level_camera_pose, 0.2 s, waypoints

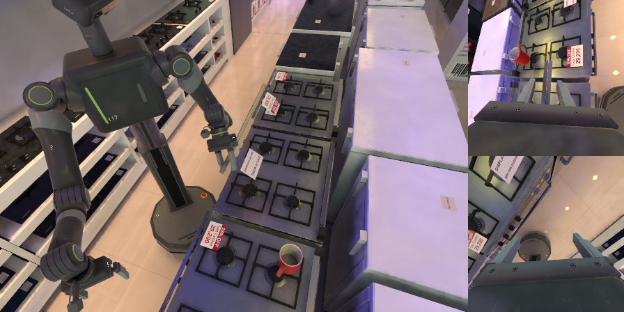R -446 756 187, 0 100 0, -91 0 -42, 110. L -80 708 567, 18 73 -66, -83 48 30, 43. Camera 953, -6 75 66, 100 8 0
R389689297500600500409500458110 L480677392518573434417548530043

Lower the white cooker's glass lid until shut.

L474686398515564425420552529043
